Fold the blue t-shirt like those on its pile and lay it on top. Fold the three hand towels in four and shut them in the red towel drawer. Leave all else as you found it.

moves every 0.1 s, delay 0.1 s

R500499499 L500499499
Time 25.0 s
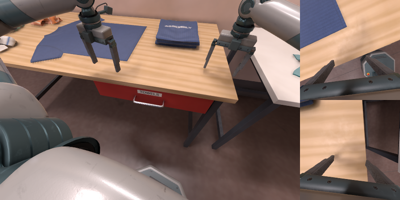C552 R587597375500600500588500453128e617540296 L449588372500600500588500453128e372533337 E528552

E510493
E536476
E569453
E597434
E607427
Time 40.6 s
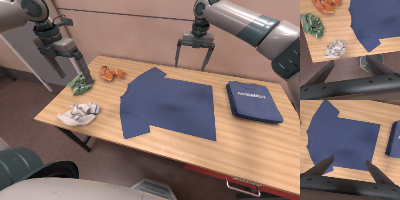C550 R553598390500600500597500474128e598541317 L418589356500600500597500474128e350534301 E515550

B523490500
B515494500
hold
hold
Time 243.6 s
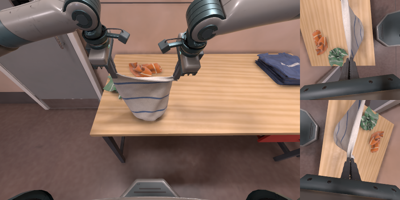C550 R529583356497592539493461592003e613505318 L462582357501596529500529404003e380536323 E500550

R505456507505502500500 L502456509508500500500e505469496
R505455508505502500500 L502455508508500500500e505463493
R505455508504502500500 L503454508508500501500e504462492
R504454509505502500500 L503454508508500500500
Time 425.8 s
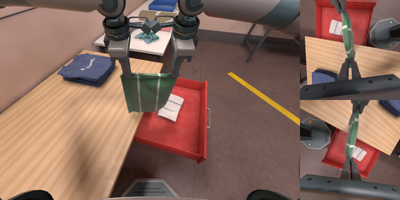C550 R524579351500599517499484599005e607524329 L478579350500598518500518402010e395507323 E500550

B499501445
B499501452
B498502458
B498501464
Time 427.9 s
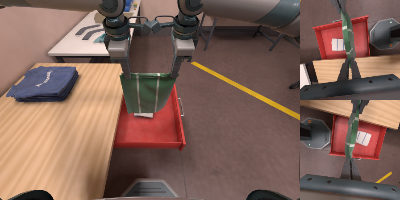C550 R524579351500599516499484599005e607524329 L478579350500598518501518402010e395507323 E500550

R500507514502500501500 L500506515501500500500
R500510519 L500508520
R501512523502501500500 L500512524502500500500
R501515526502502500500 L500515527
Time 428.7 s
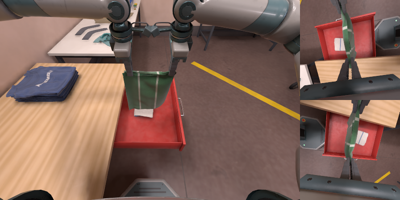C550 R524586364500598519500481598005e606530331 L478586363500598519500519402010e397513327 E500550

R501523524 L500523525
R500523523 L500524524
R500525521 L500525522
R500527521 L500526521
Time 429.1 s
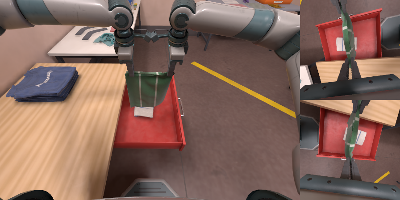C550 R525594372500598520501480598005e605536333 L478594372500598520499520402010e399518329 E500550

R500529520 L500528520
R500530520 L500530520
R501531516e496517503 L500532516
R500531511 L500532511
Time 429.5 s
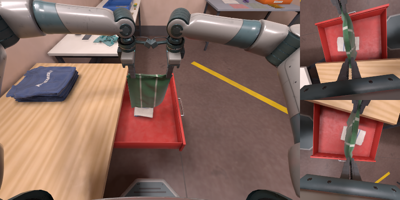C550 R525603379500598520501480598005e603542334 L478603379500598520499520402010e401525332 E500550

R501531501 L500531502e503518505
R500530492 L499529492e500515503
R500529483 L500528482e496513501
R500527476 L500527476e496514501
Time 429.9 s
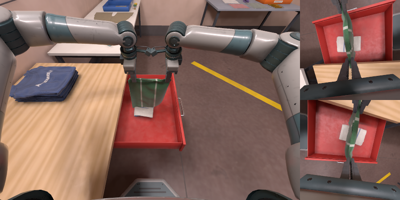C550 R525613381500598520501480598005e603546334 L478614381500598520499520402010e402530334 E500550

R500525473 L500525472e494513500
R500523471 L499524471e494514500
R500522470498501500500 L499522470498500500500e495512500
R499520469497501500500 L499521469497500500500
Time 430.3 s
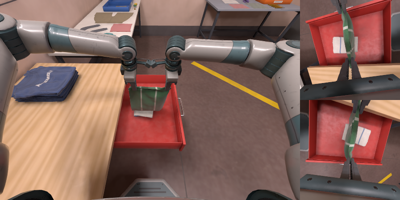C550 R525622373500598520501479598005e605551333 L478622374500598521499521402010e400534334 E500550

R499519468 L499520469496500500500
R500520468496500500500 L500519468496500500500
R500519468496500500500 L500519468496500500500
R500519468496500500500 L500518468497500500500
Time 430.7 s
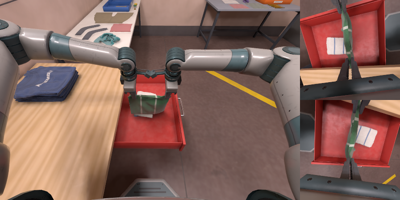C550 R524629364500598518501482598005e607556333 L478629364500598517499517402010e399538334 E500550

R500519468496500500500 L499519468497500500500
R500518468 L499518467497500500500
R500518468496501500500 L499518468496500500500
R499518467496501500500 L500518468496500500500e500512501
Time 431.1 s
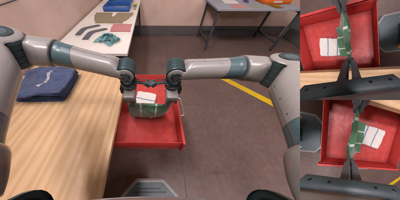C550 R524636354500599514501486599005e608560332 L478636354500599514499514401010e398542334 E500550

R500518468496501500500 L500518467496500500500e500512501
R500518467496500500500 L500518467496500500500e501513501
R500518468496500500500 L500518468496500500500e501515501
R500518467496500500500 L499518468496501500500e502515501
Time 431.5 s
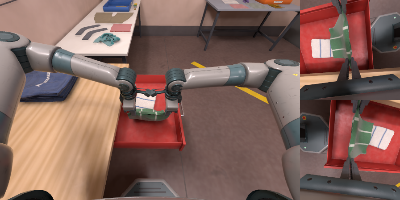C550 R524641344500599510501490599005e608565331 L478641344500599510500510401010e398546334 E500550

R500518468496500500500 L499518468496500500500
R499518468496500500500 L499518468
R499518468496500500500 L500519468497500500500
R500518468496500500500 L500518468497500500500
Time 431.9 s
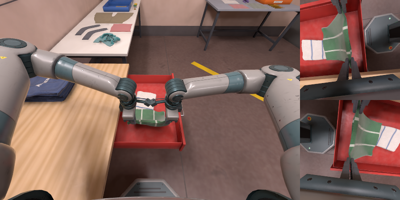C550 R524648334500600506501494600005e608570330 L478648334500600506499506400010e399551334 E500550

R500518468 L499518469497500500500
R500518470497500500500 L499517469497500500500
R500516472497500500500e497512498 L499516472497500500500
R500514476497500500500e498511498 L500514475497500500500
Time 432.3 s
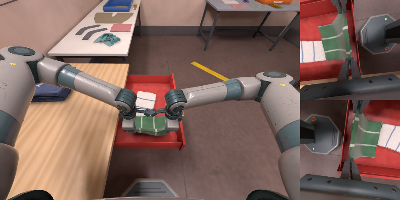C550 R524654324500600503501497600005e608576329 L478654325500600503499503400010e399557335 E500550

R500511480 L500511480
R500508483498500500500 L500508484
R500505489 L500505490499500500500
hold
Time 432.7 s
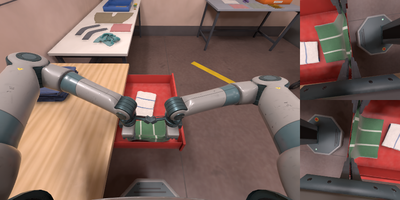C550 R524658317500600501501499600005e607579328 L478658318500600501499501400010e400561335 E500550

R500500497499500500500
hold
R500499499
hold
R500500500499500500500
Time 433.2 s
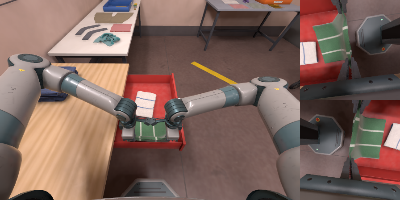C550 R524659316500600500501500600005e607580328 L478659317500600500499500400009e400562335 E500550

R500501500498501500500 L500500500498500500500
R500502502496501500500 L500501501496500500500
R500503503494501500500 L500502502495500500500
R500504504493500500500 L499504503493499500500
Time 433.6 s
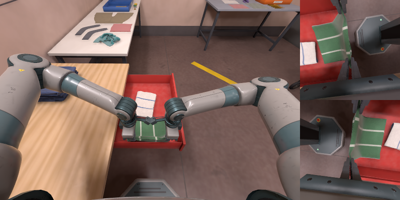C550 R524659317500600498501502600005e607580328 L478659317500600497499497400009e400562335 E500550

R500505505492499500500 L499506504492499501500e500497501
R500507507491499500500 L499507505491499501500e500501500
R500508508490499500500 L500508507491499500500e500501500
R500508509490499500500 L500508508491499500500
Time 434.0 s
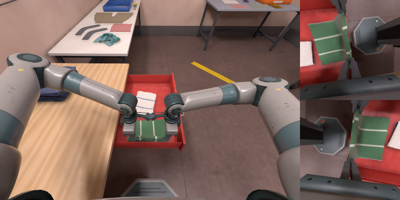C550 R524661319500599489501511599005e607580328 L478661319499599489500489401009e400562334 E500550

R499509510490499500500 L499509509491499500500
R499509511490499500500 L499509509490499500500
R499509512490499500500 L499509510490499500500
R499510512490499500500 L499510511490499500500
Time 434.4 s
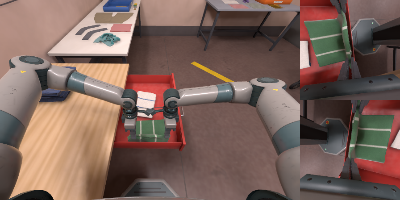C550 R524664322500597478499522597005e606581328 L478664322500598478501478402009e400564334 E500550

R499511513490499500500 L499510512490498500500
R499512515490499500500 L499511513490498499500
R498512517490498500500 L498512514491498499500
R498512518490499500500 L498512515491499499500
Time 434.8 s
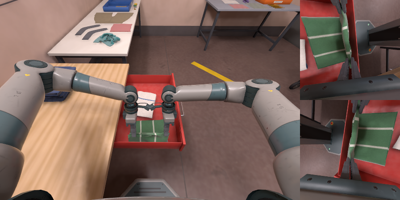C550 R523668327501594467498533594005e603583329 L477668326501594467503467406009e401567334 E500550

R498512518491499500500 L498513516491499500500
R499512518492499500500 L498512517492499500500
R499512519492499500500 L499512518492499500500
R499512520492499499500 L499511518493499500500
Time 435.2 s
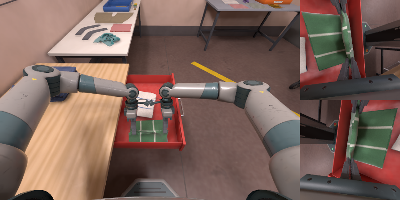C550 R523672333501590457497543590005e598586330 L477672331502590457503457410009e404572334 E500550

R499511520492499499500 L499512519493499500500
R499511521493499499500 L498512519493499500500
R499511521494499500500 L498512520494499500500e521513503
R499511521495499500500 L499511520495499500500
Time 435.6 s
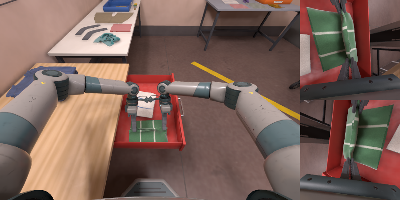C550 R523676340502586449496551586005e590589331 L476676337502586450504450414009e408577334 E500550

R499511521496499500500 L499511521496499500500
R499511521496499499500 L499510521497499500500
R499511521497499499500e467504504 L498510520497500500500
R499510519497499499500 L498510519497500500500
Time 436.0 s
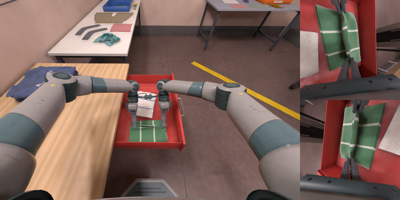C550 R522680347502583445496555583005e582591332 L476680344503584445505445417009e415581335 E500550

R499508518 L498509517
R500507515 L499507515
R500505512499500500500 L499505512
R500503507 L500503508500500500500
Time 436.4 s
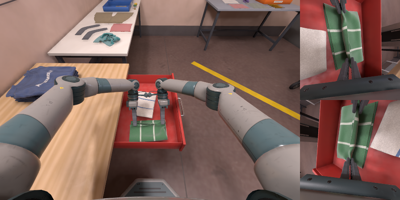C550 R522683353503582443496557582005e573593333 L475683350503582443505443418009e421585335 E500550

R500501503
R500500501
hold
hold
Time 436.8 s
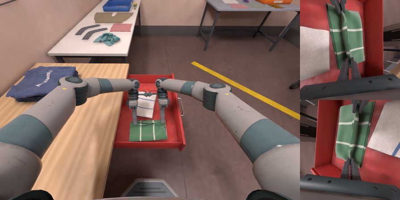C550 R522684355503582442496558582005e569593333 L475684352503582443505443418009e424586335 E500550

hold
R500499499500499500500 L500500500
R500500499 L500501500500499501500
L500502501
R501501499500499500535 L500501501500500500531
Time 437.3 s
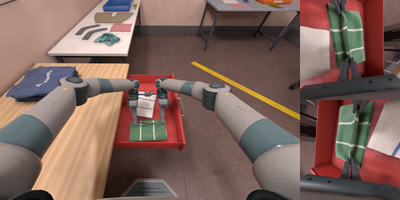C550 R522684355503582443495557582005e569593333 L476684352503582443505443418009e424586335 E500550

hold
hold
R500499499
hold
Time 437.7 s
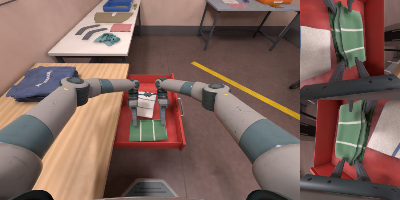C550 R522685355504582443494558582040e568594333 L475685353503582443505443418040e425587335 E500550

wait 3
R500499499501500500500
R500499501502500500500 L500500500502500501500
R500500502504500500500 L500501502504500501500
R500501505507500500500 L499502505507500501500
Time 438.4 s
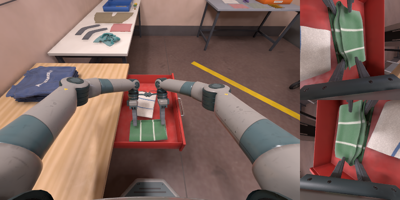C550 R522685355504582443495557582040e569593333 L476685353503582443505443418040e425587335 E500550

R500502506509500501500 L499502507509500500500
R500502508511500501500 L499501508510500500500
R500501509511500501500 L499501509511500500500e491489502
R500500510511500501500 L500500510511500501500
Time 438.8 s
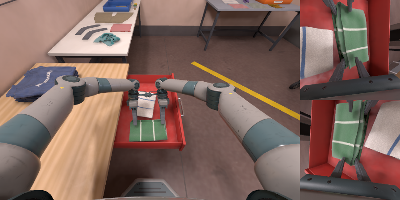C550 R522686358503588452494548587040e573592334 L475686355503587451505451413040e422585335 E500550

R500499510510501501500 L500500510510500501500
R500498511510500501500 L500498511510500501500
R499497511509500501500 L499498511509500500500
R499497512509500501500 L499497511509500500500
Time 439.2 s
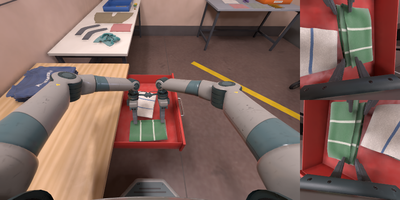C550 R521686361503592462494538592040e577591334 L475686359501592462506462408040e419581336 E500550

R499496511508500501500e504492503 L499496511508500500500
R499493510508500500500 L500492511508500500500
R500488510508500500500 L500488510508500500500
R500480509507500500500 L500480509508500500500
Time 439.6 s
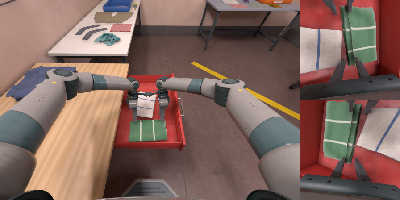C550 R521685365502596471494530595040e580588334 L475685363501595470506470405040e417578336 E500550

R500473508507500501500 L499473508507500501500
R500468506507500501500 L500467506507500501500e491476503
R500465503507500501500 L500465503507500501500e490472503
R501463499507501500500 L501463500507500500500e488470502
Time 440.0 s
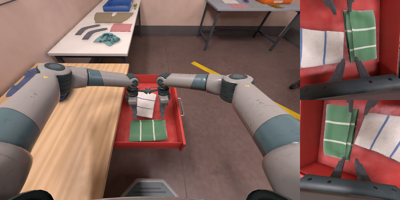C550 R521677368501598479493521597040e584582335 L475677365501598478506478403040e413572337 E500550

R501460496507501500500 L500461497507500500500
R501458493507501500500 L501458494507501500500
R501455490507501501500 L501455491507501500500
R501453487507501501500 L501453489507501501500
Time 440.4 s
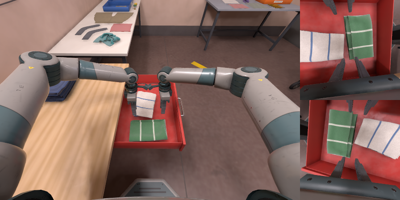C550 R521664367501599487494513599040e591575335 L475664365501599486505486401040e408561337 E500550

R502451484507501501500e519471499 L501450487507501501500e487465497
R502449481507502500500e513479499 L501449484507502501500e488463496
R502449480506502500500e517469498 L502449483507502500500e488463495
R502455480505502500500 L502455483506502500500
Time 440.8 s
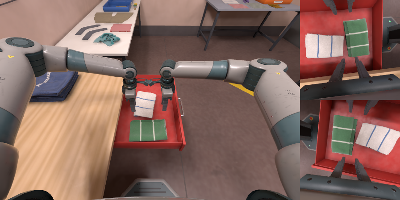C550 R522648362500600495496505600040e598566335 L475649361500600495504495400040e403550336 E500550

R502463483504501500500 L502463485504501500500
R501477488503501500500 L501476490502501500500
hold
R500495498
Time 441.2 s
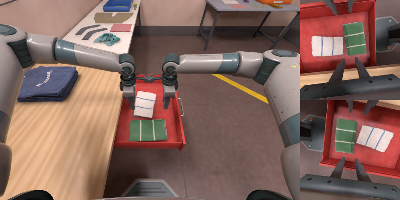C550 R522637358500600500497500600040e603558334 L476637357500600500503500400040e400541335 E500550

hold
hold
hold
B498500504
B493501515
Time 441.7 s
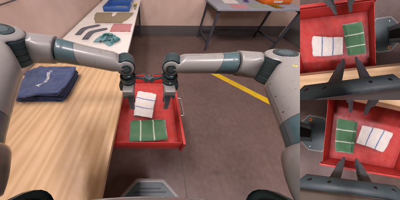C550 R522637357500600500498500600040e603557334 L476637357500600500502500400040e399540334 E500550

B486502531
B478503547
B472504560
B468505569
